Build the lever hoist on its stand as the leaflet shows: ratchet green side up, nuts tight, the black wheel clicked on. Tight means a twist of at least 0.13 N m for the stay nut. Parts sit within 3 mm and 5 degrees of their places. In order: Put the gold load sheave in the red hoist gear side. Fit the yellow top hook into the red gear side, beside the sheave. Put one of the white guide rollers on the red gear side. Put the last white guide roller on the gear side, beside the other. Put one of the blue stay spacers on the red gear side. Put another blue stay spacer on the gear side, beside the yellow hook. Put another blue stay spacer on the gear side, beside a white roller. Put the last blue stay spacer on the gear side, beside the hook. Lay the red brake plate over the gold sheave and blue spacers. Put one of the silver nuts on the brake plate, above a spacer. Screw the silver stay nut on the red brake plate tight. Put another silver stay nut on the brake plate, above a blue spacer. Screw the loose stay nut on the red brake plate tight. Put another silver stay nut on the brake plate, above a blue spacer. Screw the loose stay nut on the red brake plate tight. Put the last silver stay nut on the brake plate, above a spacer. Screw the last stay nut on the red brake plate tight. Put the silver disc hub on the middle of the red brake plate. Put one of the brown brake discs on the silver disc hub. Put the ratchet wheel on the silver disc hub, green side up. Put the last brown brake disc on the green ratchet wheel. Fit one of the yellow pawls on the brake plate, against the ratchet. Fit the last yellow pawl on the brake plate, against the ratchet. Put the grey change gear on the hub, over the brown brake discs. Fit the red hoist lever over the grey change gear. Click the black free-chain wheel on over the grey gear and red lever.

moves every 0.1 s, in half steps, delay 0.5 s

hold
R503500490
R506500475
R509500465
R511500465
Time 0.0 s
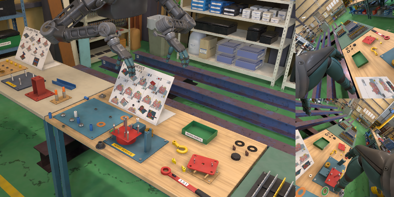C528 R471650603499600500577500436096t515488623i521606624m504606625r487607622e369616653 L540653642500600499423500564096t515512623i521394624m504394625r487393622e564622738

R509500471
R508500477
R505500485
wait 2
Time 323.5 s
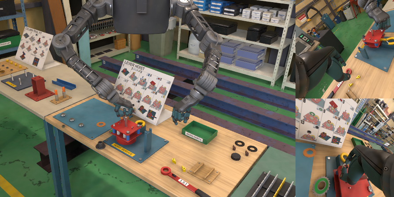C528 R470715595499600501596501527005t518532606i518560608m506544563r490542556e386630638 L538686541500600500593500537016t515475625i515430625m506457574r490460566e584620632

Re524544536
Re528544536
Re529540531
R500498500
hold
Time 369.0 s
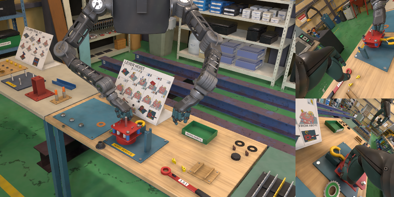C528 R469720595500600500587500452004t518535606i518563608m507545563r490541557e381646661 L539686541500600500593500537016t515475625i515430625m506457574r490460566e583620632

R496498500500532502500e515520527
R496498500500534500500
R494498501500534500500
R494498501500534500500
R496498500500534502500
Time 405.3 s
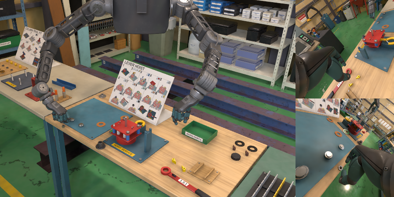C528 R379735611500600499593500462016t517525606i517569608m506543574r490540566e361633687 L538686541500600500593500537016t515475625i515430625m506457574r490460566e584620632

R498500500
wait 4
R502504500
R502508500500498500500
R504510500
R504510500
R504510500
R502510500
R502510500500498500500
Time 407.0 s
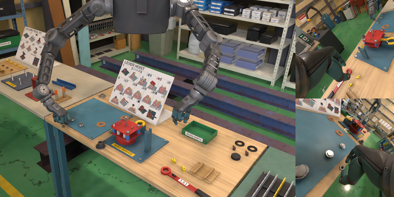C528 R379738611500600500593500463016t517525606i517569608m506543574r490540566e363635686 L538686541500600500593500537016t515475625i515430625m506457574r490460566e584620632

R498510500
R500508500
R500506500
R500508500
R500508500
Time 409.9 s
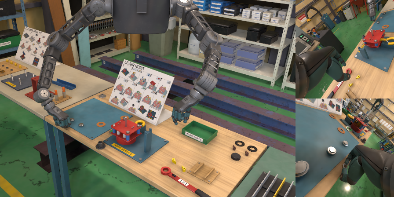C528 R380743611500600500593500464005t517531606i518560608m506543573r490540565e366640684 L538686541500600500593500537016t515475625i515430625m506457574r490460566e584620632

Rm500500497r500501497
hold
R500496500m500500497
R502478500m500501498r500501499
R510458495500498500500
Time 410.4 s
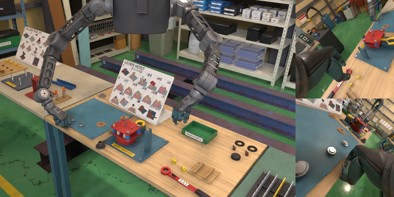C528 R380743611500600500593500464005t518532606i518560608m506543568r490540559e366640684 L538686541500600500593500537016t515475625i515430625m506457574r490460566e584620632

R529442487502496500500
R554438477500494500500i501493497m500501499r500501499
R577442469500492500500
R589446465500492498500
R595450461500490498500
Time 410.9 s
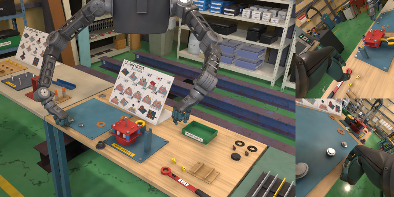C528 R380741610500600500593500464005t518532606i518560608m506544564r490542557e365639685 L539686541500600500593500537016t515475625i515430625m506457574r490460566e584620632

R597456461500488500500
R598460458500488500500
R598464458500488498500
R598466458500488498500e529522451
R599470460500486500500
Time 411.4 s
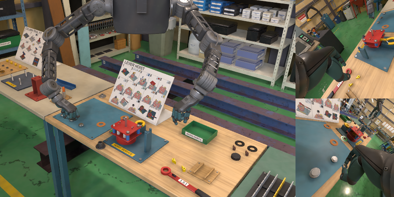C528 R396726604500600500595500470005t518532607i518560608m506545563r490543556e361633684 L538686541500600500593500537016t515475625i515430625m506457574r490460566e584620632

R598470458500488500500
R600474458500488500500
R598478458500490500500
R593484461500492500500
R581490466500492500500
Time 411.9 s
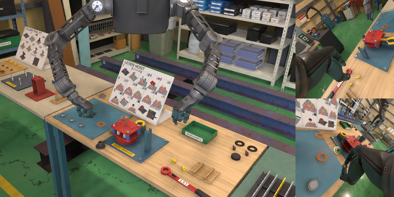C528 R421717594500600500598500480005t518532607i518560608m506545563r490543556e366637675 L538686541500600500593500537016t515475625i515430625m506457574r490460566e583620632

R570498471
R556506477500496500500
R541514484
R521520492498498500500
R508518497
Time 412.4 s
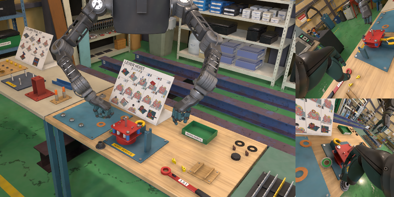C528 R445712584500600500599500489005t518532607i518560608m506545563r490543556e378643661 L538686541500600500593500537016t515475625i515430625m506457574r490460566e584620632

R502512500
R500504500
hold
hold
hold
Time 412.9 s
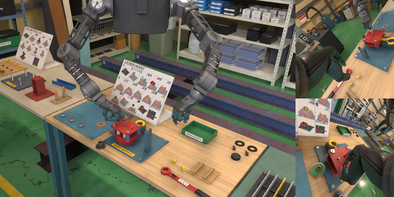C528 R456714580500600500600500492005t518532607i518560608m506545563r490543556e388647654 L538686541500600500593500537016t515475625i515430625m506457574r490460566e584620632

hold
R500502500
R498504500
R498506500500500498500
R500506498
R500508500
R502508500
R500510502
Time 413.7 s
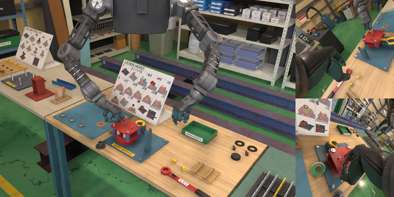C528 R456715580500600499600500492005t518532607i518560608m506545563r490543556e389647654 L538686541500600500593500537016t515475625i515430625m506457574r490460566e583620632

R500508500
R498508500
R498510500
R500500500
hold
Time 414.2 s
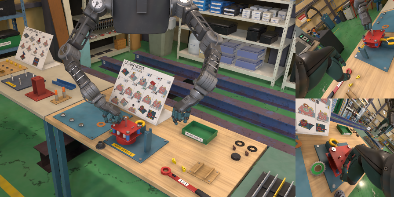C528 R456717580501600499600499492005t518532607i518560608m506545563r490543556e390648654 L538686541500600500593500537016t515475625i515430625m506457574r490460566e584620632

hold
hold
hold
hold
R500500500
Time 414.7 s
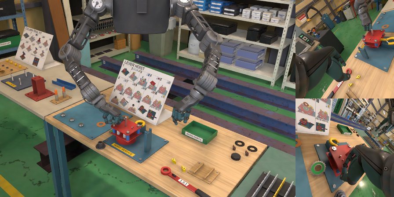C528 R456718580501600499600499492005t518532606i518559608m506545563r490543556e390648654 L538686541500600500593500537016t515475625i515430625m506457574r490460566e583620632

R500502500
hold
R500504500
R500504500
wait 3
R498502502500538500500t501505497
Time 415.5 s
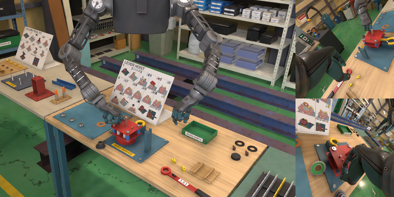C528 R456718580501600499600499492005t517532606i518560608m506545563r490543556e390648654 L538686541500600500593500537016t515475625i515430625m506457574r490460566e584620632

R496504502500578500500t501506497i502492496e478522562
R495504507500598498500
R498502504500598498500
R498500504500598500500t501506497e527544576
R500500504500602500500
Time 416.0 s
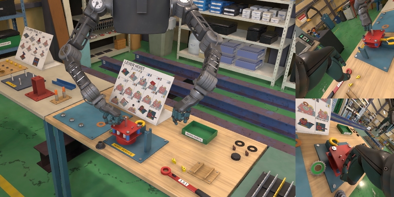C528 R456719579501600499600499491005t517532606i518560608m506545563r490543556e390648654 L538686541500600500593500537016t515475625i515430625m506457574r490460566e584620632

R500500504500606500500
R498500502498612500500
R498498502500618500500
R500500504500620502500e618528517
R500500502500618502500e573508469
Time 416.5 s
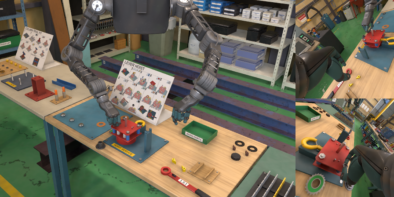C528 R455719580500600500561500421004t517533606i519560608m506545563r490543556e389655670 L538686541500600500593500537016t515475625i515430625m506457574r490460566e584620632

R498498502498586504500e534498457
R500498500498542502500
hold
hold
R500498500
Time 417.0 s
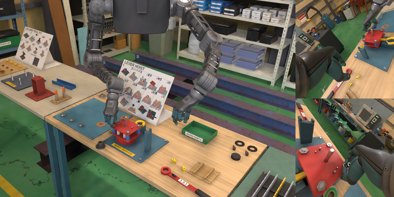C528 R455720581500600500469501405004t517533606i519560608m506545563r490543556e416668685 L539686541500600500593500537016t515475625i515430625m506457574r490460566e583620631

Rt501504498i501494497
R500498500500494500500t500501500i500498500e484498496
R500500500500474500500t500498500i500501500e457494494
R498500498500432500500t500496501i500503500
R498502500500396500500t500494501i500506499m500500501r500500501
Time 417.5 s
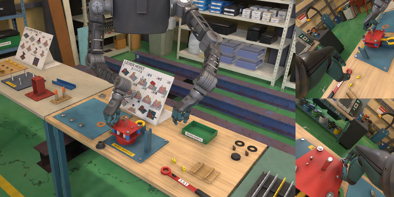C528 R455719581499600499443499418004t518533606i519560608m506545563r490543556e421668679 L538686541500600500593500537016t515475625i515430625m506457574r490460566e583620632

R498500500500376500500t500495501i499506499m500499505r500499505e361450475
R500498498500376500500t500498499i499503499m500498507r500497506
R500498498500388498500m500498508r500498507
R502500500502398498500i499499500m500500506r500499505
R500500500502406498500t500501500r500500504
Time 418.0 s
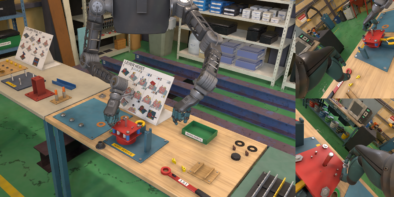C528 R455719581499600500470499405009t518530607i519563609m506545563r490543556e412666679 L539686541500600500593500537016t515475625i515430625m506457574r490460566e583620632

R498498496500412498500m500501502
R498500496500416498500
R502500498502420498500m500500501
R504500498502424498500
R504498500502440498500t500505500
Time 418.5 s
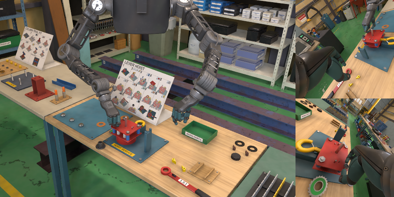C528 R456719581499600500562501422013t518527606i518566608m506543573r490540564e385652667 L538686541500600500593500537016t515475625i515430625m506457574r490460566e584620632

R502500500500462500500
hold
R500500500500502500500
R500500502500528500500t500501500e490510523
R500500502502564500500t500498499i500498499e490534559
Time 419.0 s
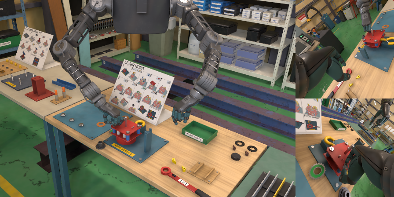C528 R456719580500600500598500480012t518528606i517566608m506544574r490540566e383642652 L538686541500600500593500537016t515475625i515430625m506457574r490460566e584620632

R500500502502590500500t500500498i501496498m500500498r500500499e503556590
R498500502500598500500t500504497i501493497m500500497r500500497e513558593
R498498500498598500500t500506498i501493498m500500497
R498498498498598500500t501505499i501494498m500500497r500500497
R498500500498600500500t501505499i501494498m500500497r500500497
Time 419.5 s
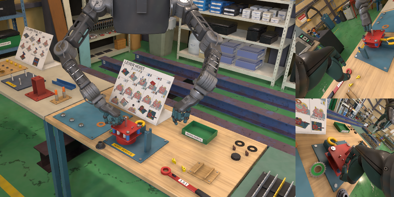C528 R456719580500600500598500478008t518532606i517566608m506544574r490540566e385642651 L538686541500600500593500537016t515475625i515430625m506457574r490460566e584620632

R496500500500604500500m500500497
R496500500500610502500t500506498i501493498m500500497r500500497
R496502500500612502500i501493497m500500497e628544536
R498502502500602502500i501493497m500500497r500501497e595524503
R498502502500586502500e549506471
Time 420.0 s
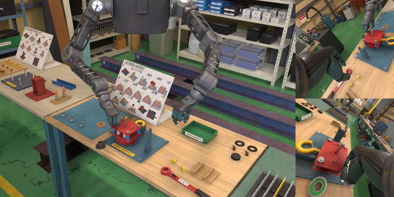C528 R456719580501600501550500413004t518534605i518562607m506544570r490540562e389655671 L538686541500600500593500537016t515475625i515430625m506457574r490460566e583620632

R496502502500560502500m500501498r500501498e519498464
R496502502500534502500i501494497r500501499e505496473
Rt500503499i501497499
R496502502500494502500t500499500i500501500m500499501r500499501
R496504500500456502500t500497500i500503500r500499501
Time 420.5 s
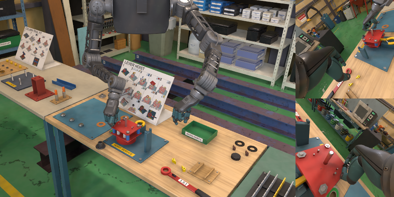C528 R456719581501600500463501407004t518534606i518562607m506544565r490541558e415667682 L539686541500600500593500537016t515475625i515430625m506457574r490460566e583620632

R498504498500410500500t500496501i499504500e397474498
R498502498500380500500
R500498498500372500500t499497500m500500503r500500502
R504498500500380498500m500500506r500499505
R504498500500392498500m500500506r500499505
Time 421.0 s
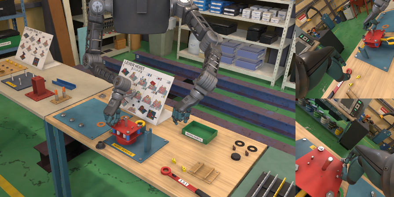C528 R455719581500600500447500415005t519533606i518562607m506544564r490541557e417667677 L539686541500600500593500537016t515475625i515430625m506457574r490460566e584620632

R500498498500402498500m500500505r500500505
R500498496500410498500t500499500m500500503
R500498496500414496500m500500502r500500502
R502498498502416498500
R502498498500420498500
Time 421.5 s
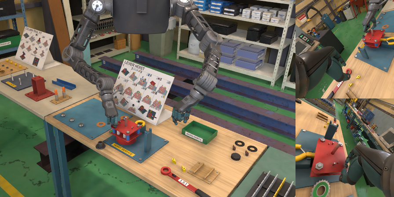C528 R455720581499600500541501409011t518529606i517566607m506543569r490540561e390656671 L538686541500600500593500537016t515475625i515430625m506457574r490460566e583620632

R504498500500428498500t500505500i500500501m500500501r500500501
R504498500500450498500
R504498500502472498500
R500498500500488500500i500500499
R500500500500496500500t500501500
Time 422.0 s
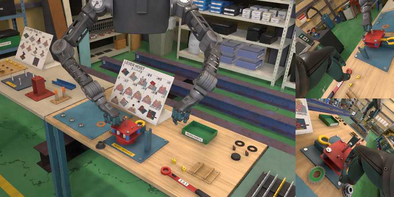C528 R455719580499600500592501461012t518528606i517566607m506543573r490540565e381642655 L538686541500600500593500537016t515475625i515430625m506457574r490460566e583620632

Rt500501500
Rt500498500i500498500
Rt500500499i501496499m500500498r500500498
R500500500t500504498i501493498m500500497r500500497
Rt501506497i501493497m500500497r500500497
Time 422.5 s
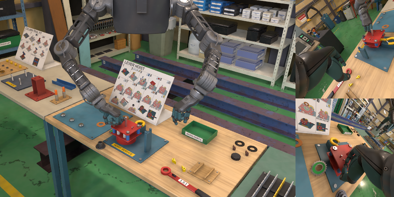C528 R456719580500600500600500492007t518533606i517566608m506543574r490540566e386641649 L538686541500600500593500537016t515475625i515430625m506457574r490460566e583620632

R500500500500506500500t501506498i501494498m500500497r500500497
R498500500500530500500m500500497r500500497
R498500502500558500500i501494498m500500497r500500497
R498502502500576500500t500507497i501493497m500500497r500500497
R498502502500580500500m500500497r500501497
R498502502502578500500m500500497
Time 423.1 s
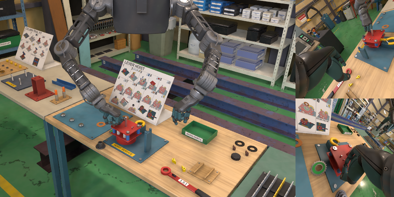C528 R456719580500600500600500492004t518534605i518562607m507543571r490540563e386641649 L538686541500600500593500537016t515475625i515430625m506457574r490460566e583620632

R498502502502576500500e509540553
R498502502500582500500m500501498r500501499
R498500502500592500500
R496500502500602500500
R496500500500612502500m500501499r500501499
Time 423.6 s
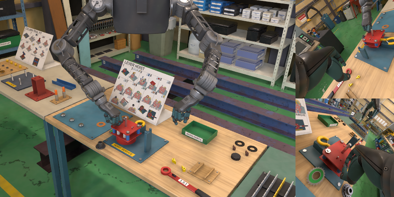C528 R456719580500600500585500448004t518534606i518562607m507543566r490540558e380642656 L538686541500600500593500537016t515475625i515430625m506457574r490460566e583620632

R496500500500618502500e616564539
R496500500500610502500
R496500500500592502500
R496500502500560502500
R496502502500532502500t500505498i501495498
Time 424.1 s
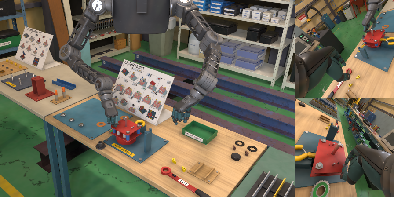C528 R456719580501600501527501404004t518535606i518563608m507544563r490542557e389655670 L538686541500600500593500537016t515475625i515430625m506457574r490460566e584620632

R496502502500506502500t500502499i500498499
R496502500500486502500t500499500i500501500
R496504500500442502500t500497501i500504500e432484500
R498504500500400500500t500496502
R498502500500376500500t500497500
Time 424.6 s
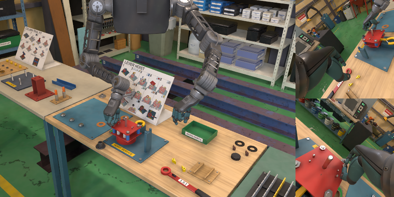C528 R456719581501600500448501415005t518534606i518562607m507545563r490543556e413666676 L539686541500600500593500537016t515475625i515430625m506457574r490460566e583620632

R502498500500372498500
R504498498500384498500t499498499i499500500m500499503r500499503
R500498498500398498500
R502500500500406498500m500499506r500499505
R500498500500412498500i500501500m500500506r500499505
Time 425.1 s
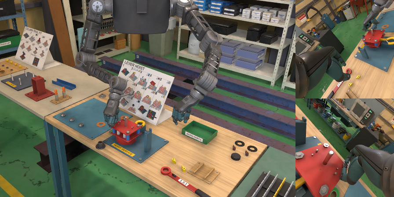C528 R455720581499600500475500403009t518531607i518565607m507545563r490543556e404663676 L538686541500600500593500537016t515475625i515430625m506457574r490460566e583620632

R500498498500416498500m500500506r500499505e484446433
R500498498500420498500
R500498498500424498500r500500502
R504498500502432498500t500505500i500495500m500500502r500500502
R504498500502452498500
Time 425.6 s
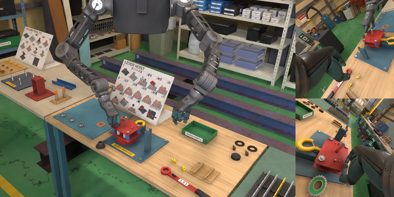C528 R455720580499600500564501424012t517528606i517566608m507544566r490542559e382647663 L538686541500600500593500537016t515475625i515430625m506457574r490460566e584620632

R502500498500474498500i500495500
R500500500500496500500i501495500
R498500500500516500500t500497500i500499500
R498500502502546500500t500500499i500497498m500500499r500500499
R498502502502572500500t501504498i501495497m500500497r500500497e479524554
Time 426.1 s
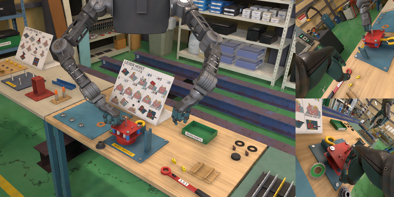C528 R455719580499600500598500480011t517529606i517566608m507544573r490541565e383640650 L538686541500600500593500537016t515475625i515430625m506457574r490460566e583620632

R498500500500586500500t501506497i502493496e493550579
R496500500498590500500m500500497r500500497e508558584
R496500502500588500500t500506498i501491496m500500497r500500497
R498500502500588500500m500500497
R496498500500596500500m500500497r500500497
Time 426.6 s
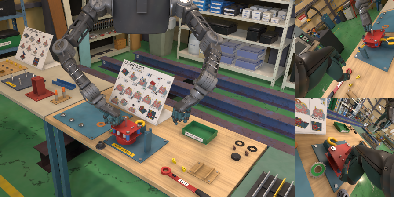C528 R456719580500600500597500478007t517531606i518562608m507544574r490541566e383640650 L539686541500600500593500537016t515475625i515430625m506457574r490460566e583620632

R496498500498606500500m500500497
R496500502498614500500m500500497r500501497
R496500502500618500500i502491495m500500497
R496500502500606502500e616536515
R498500502500586502500m500501498r500501499e577516489
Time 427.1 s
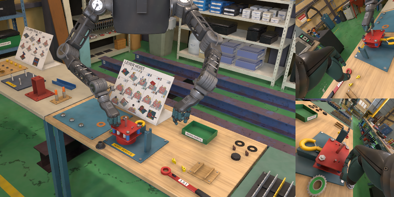C528 R456719580500600501557501418005t518533605i518562608m507544568r490541561e385652667 L539686541500600500593500537016t515475625i515430625m506457574r490460566e584620632

R498500502500556502500e538502478
R498500502500532502500t500504498i501493496e512498483
R498502502500508502500t500502499i500497499
R498502502500488500500t500499500i500501500m500499501r500499501
R498502502500448500500t500497500i500504500
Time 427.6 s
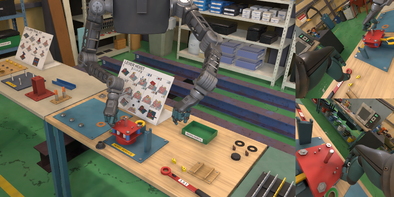C528 R456719581501600501468501405004t518533606i518561608m507544564r490542557e411666680 L539686541500600500593500537016t515475625i515430625m506457574r490460566e583620631

R498504500500404500500t500495500i500505500e394472500
R498502500500378500500t500497500
R500498498498374498500i500502500
R504498498498382498500
R502500498500394498500m500500501
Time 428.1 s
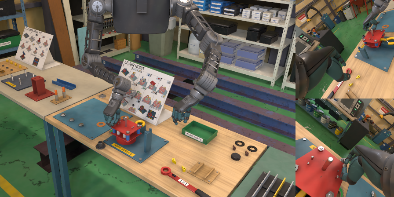C528 R455719581500600500447500415005t518533606i518561608m507545563r490542557e415666676 L539686541500600500593500537016t515475625i515430625m506457574r490460566e583620632

R500498498500404498500t499499501i499500500m500499505r500499504
R500496496500412498500m500499507r500499506
R500498498500418498500m500500506r500499506
R502498498500420498500m500501505r500500504
R502498498500424498500
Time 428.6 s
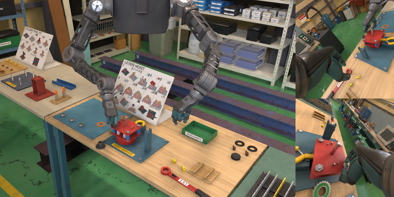C528 R455720581499600500536501407012t518529606i518566608m507544564r490542557e388655670 L538686541500600500593500537016t515475625i515430625m506457574r490460566e583620632

R504498498502432498500t500505500i501494500m500500503r500500502e526488455
R504498498502452498500
R502498498500472498500i501494500
Ri500500499
Rt500498499i500498498
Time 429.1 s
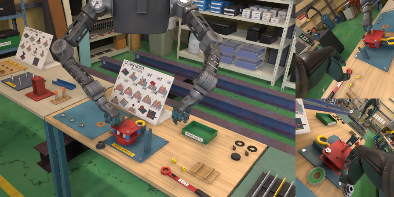C528 R455720580499600500590501457012t517528606i517567608m507543572r490540564e381641655 L538686541500600500593500537016t515475625i515430625m506457574r490460566e583620632

Rt501501498i501495497m500500498r500500498
Rt501504497i502492496m500500497r500500497
Ri501492496m500500497r500500497
R496500500500522502500t500506498i501491496m500500497r500500497
R496500502500558502500m500500497r500500497e474508539
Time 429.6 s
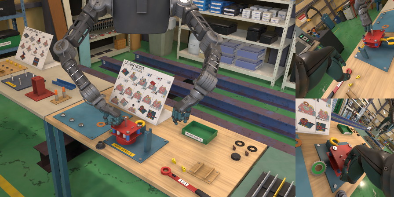C528 R456719580501600500600499492006t517532607i518562609m507543574r490540566e385640648 L538686541500600500593500537016t515475625i515430625m506457574r490460566e584620632

R496500502500584500500m500500497r500500497e478532568
R496500502500590498500m500500497r500500497e498554587
R496500502500590498500m500500497r500501497
R496500502500590500500e529556576
R496500502500596500500i502490495m500500497r500501498
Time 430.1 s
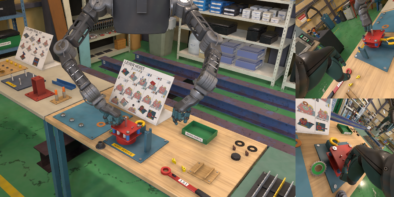C528 R456719580500600500599500487005t518532605i518561608m507543571r490540562e385640649 L539686541500600500593500537016t515475625i515430625m506457574r490460566e584620632

R496500502500604500500
R496500502500612500500
R496500502500620500500m500501498r499501499
R496500502500616500500e627546530
R496500504500602502500e588522494
